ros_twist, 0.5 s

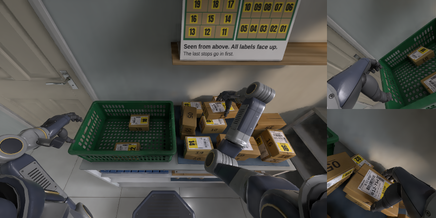R 552 -324 241, 1 0 -100, 100 9 0, 90, tips 15 -5 125, 21 100 126, 4 100 125, -13 100 121, -28 96 107. L 384 386 280, 24 0 -97, -97 0 -24, 79, tips 15 0 124, 21 -94 125, 4 -94 125, -13 -94 122, -28 -95 107. Base. Head 0 50. Camera 111 -1 750, 64 0 -77, 0 -100 0

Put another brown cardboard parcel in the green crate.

right_twist: {linear: {x: -0.069, y: 0.207, z: 0.052}, angular: {x: -0.01, y: 0.00, z: -0.03}}
right_gripper: {position: 0.075}
right_thumb: {thumb_x: 0.000, thumb_y: 0.000, thumb_z: 0.000}
right_index: {index_x: 0.000, index_y: 0.000, index_z: 0.000}
right_middle: {middle_x: 0.000, middle_y: 0.000, middle_z: 0.000}
right_ring: {ring_x: 0.000, ring_y: 0.000, ring_z: 0.000}
right_little: {little_x: 0.000, little_y: 0.000, little_z: 0.000}
left_twist: {linear: {x: 0.000, y: 0.001, z: 0.000}, angular: {x: 0.00, y: 0.00, z: 0.00}}
left_gripper: {position: 0.079}
left_thumb: {thumb_x: 0.000, thumb_y: 0.000, thumb_z: 0.000}
left_index: {index_x: 0.000, index_y: 0.000, index_z: 0.000}
left_middle: {middle_x: 0.000, middle_y: 0.000, middle_z: 0.000}
left_ring: {ring_x: 0.000, ring_y: 0.000, ring_z: 0.000}
left_little: {little_x: 0.000, little_y: 0.000, little_z: 0.000}
cmd_vel: {linear: {x: 0.000, y: 0.000}, angular: {z: 0.000}}
head: {pan: 0.00, tilt: 0.00}
